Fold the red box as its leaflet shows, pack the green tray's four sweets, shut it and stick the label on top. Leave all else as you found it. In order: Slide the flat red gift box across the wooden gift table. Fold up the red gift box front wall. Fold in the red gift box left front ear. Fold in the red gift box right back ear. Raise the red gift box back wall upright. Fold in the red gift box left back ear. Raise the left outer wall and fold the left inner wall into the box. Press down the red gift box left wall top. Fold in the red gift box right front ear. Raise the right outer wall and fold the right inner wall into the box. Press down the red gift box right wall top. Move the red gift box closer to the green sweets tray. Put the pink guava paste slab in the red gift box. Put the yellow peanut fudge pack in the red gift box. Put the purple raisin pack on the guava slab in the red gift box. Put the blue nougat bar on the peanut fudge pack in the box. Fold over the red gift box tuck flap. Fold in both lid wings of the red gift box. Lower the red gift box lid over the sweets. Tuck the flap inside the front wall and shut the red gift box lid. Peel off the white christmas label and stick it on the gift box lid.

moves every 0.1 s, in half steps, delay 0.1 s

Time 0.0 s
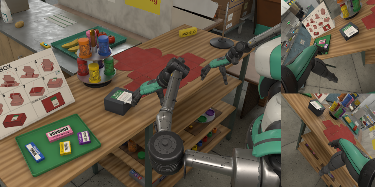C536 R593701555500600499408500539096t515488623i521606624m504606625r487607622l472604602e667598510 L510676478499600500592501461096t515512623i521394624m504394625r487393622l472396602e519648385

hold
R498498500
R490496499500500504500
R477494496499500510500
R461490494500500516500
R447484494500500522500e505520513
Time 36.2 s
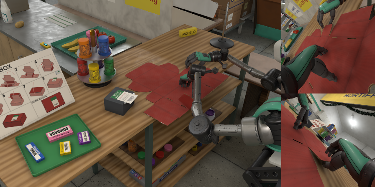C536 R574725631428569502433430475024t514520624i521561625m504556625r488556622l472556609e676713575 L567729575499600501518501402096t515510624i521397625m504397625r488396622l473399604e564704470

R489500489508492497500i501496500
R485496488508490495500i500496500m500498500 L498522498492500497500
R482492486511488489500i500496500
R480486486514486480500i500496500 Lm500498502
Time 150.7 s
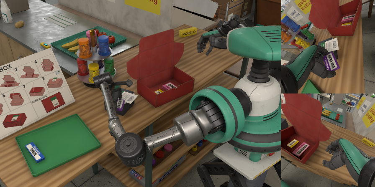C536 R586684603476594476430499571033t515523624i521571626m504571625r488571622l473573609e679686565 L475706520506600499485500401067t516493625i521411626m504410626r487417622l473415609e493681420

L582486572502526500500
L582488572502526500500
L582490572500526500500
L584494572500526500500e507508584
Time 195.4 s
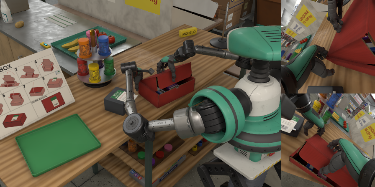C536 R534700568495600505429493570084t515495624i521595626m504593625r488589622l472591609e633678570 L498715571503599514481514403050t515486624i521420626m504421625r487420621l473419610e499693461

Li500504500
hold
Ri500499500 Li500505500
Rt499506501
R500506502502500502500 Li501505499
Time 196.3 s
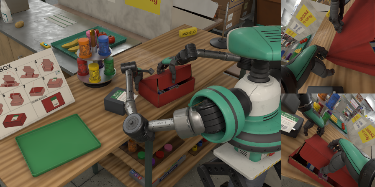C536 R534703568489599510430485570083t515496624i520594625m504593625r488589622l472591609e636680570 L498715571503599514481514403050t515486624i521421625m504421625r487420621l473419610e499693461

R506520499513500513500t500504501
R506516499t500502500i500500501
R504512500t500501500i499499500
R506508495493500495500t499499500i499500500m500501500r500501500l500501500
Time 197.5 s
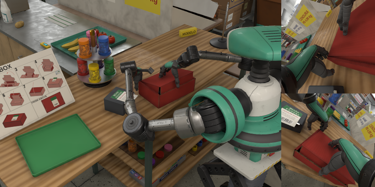C536 R538706564496600503429495571096t515489623i521605624m504607625r487604622l473599605e637681570 L497714570503599514481514403048t515486624i521424625m504421625r487420621l473419610e498693461

R500520498487500487500m499497501 L473456489i500497500e487474495
R502518498489500491500i500499501m499497501 L480450480502496500500
R502514500493500493500m500496501 L489444471504490500500
R502506500t500501500m500495501 L496446464506486499500
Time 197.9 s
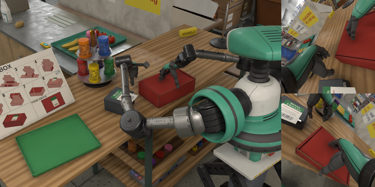C536 R538708564502600497429504571096t515489623i521604625m504608625r487604622l473599605e635681570 L491703567503599515483515403049t515486624i521421625m504421625r487420621l473419610e496688460

R502496502m500494501 L500456462508484499500t500499500l499499500
R504474504m500492501 L502472462508482497500t500495500i500505500m500505500r500505500l499503500
R507444505 L506486463508480497500
R506444503m500501500 L510498463508474499500t500495500m500505500r500505500l500503500
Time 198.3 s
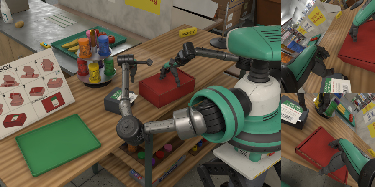C536 R539705564504600495430506571096t515490623i521603625m504601626r487604622l473599605e634680570 L491695559501598521496521402044t515483625i521424625m504424625r487423622l472420610e493687450

R504470500 L514504460510470501500i500501500m500501500r500503500l500504500
R502488500m500503500 L516506460510468501500t500493499i500503500m500502500
L514506464510466501500t500499500i500501500m500501500
L515506466508464503500t500495499i500503500m500502500
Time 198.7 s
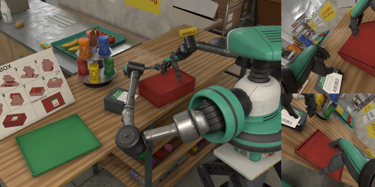C536 R539699565505600495430507571096t515490623i521603625m504603626r487604622l473599605e633677570 L494696551495596528518529406035t515477624i521427625m504427625r487427622l472424610e493688437

L517508466508464503500t500502500i501500500m499500500
L517508468508464503500m500499500
L515508470506464503500i500499500m500499500
L515508470506464503500
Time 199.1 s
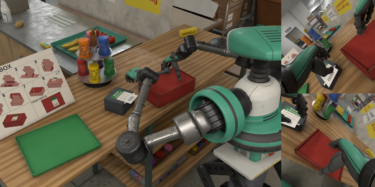C536 R540699565505600495430507571096t515490623i521603625m504604626r487604622l473599605e633677570 L497697544484593532542536417035t515478624i521428625m504427625r487427622l472425610e494688430

L515508470507464505500
L515508472507464505500
R500500500 L515508472507464505500
L515510472505464506500
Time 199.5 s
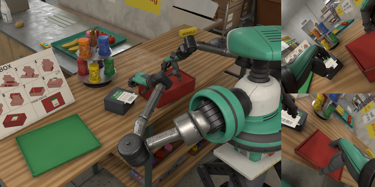C536 R539699565505600495430507571096t515490623i521603625m504604626r487604622l473600605e633677570 L500699538472590532561543433036t515479624i521428625m504427625r487427622l472425610e495692430

L515510474503464508500
L516508478503466508500e510524541
L514508480503470506500
L510506485500478504500
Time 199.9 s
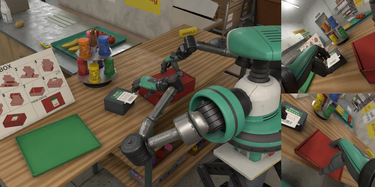C536 R539699565505600495430507571096t515490623i521603625m504604626r487604622l473600605e633677570 L503700532460588527574548453036t515479624i521428625m504427625r487427622l472425610e498698437

L507504489498486502500
L503502494498492502500
hold
hold
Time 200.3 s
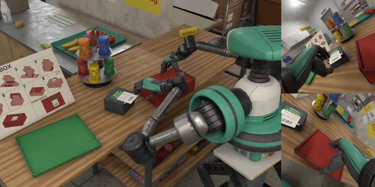C536 R539699565505600495430507571096t515490623i521603625m504604626r487604622l473600605e633677570 L504701530456587523577550460036t515479624i521428625m504427625r487427622l472425610e499701441

L500504502500500502500
L496518504505500512500
L492532505512500521500
L489544507515498529500
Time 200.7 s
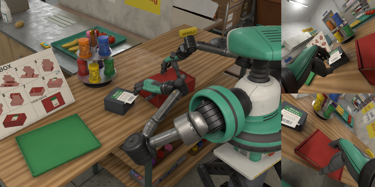C536 R539699565505600495430507571096t515490623i521603625m504604626r487604622l473600605e633677570 L503703530451583525574555462036t515479624i521428625m504427625r487427622l472425610e499701440

L483548510515500531500
L473540515513500525500
L464526520508500515500t500498500i500502500m500503500r500503500l500502500
L462514522505500508500t500496500i500504500m500505500r500505500l500504500e494490499
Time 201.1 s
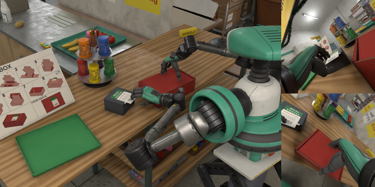C536 R539699565505600495430507571096t515490623i521603625m504604626r487604622l473600604e633677570 L497712533436569533562572469036t515479624i521428625m504427625r487427622l472425610e501703435

L464506520t500496500i500504500m500505500r500505500l500504500e492488501
L473502513t500496500i500504500m500505500r500505500l500505500
L483500508t500497500i500504500m500505500r500505500l500505500
Lt500497500i500504500m500505500r500505500l500506500
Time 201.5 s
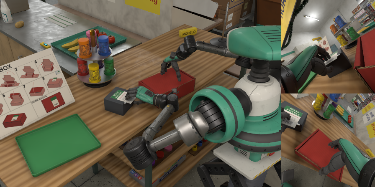C536 R539699565505600495430507571096t515490623i521603625m504604626r487604622l473600604e633677570 L491713537434567533560574469026t515474624i521433625m504434625r487434622l472430610e500702436

Lt500497500i500504500m500505500r500505500l500506500
L500498500t500497500i500504500m500505500r500505500l500506500
Lt500496500i500504500m500505500r500505500l500506500
Lt500496500i500504500m500501500r500505500l500506500
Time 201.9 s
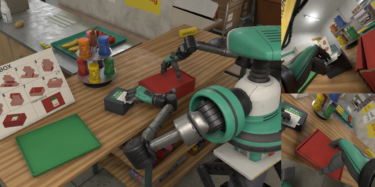C536 R539699565505600495430507571096t515490623i521603625m504604626r487604622l473601604e633677570 L490713537434567534560574469017t515471624i521438625m504440626r487440622l472438610e500701436

Lt500496500i500505500r500505500l500506500
Lt500496500i500505500r500505500l500506500
Lt500496500i500503500r500505500
Lt500495500i500499500r500500499
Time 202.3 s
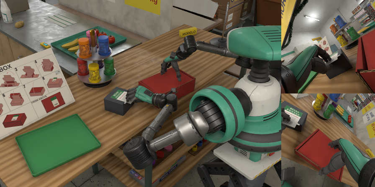C536 R539699565505600495430507571096t515490623i521603625m504604626r487604622l473601604e633677570 L490713537434567534560574469010t515467624i521442626m504440626r487445622l472445610e500701436

Lt500495500
L498500500t500496499i500504499m500502500r501503499l500499500
Lt500493498i500509498m500503499r500501500
L498496500t500493497
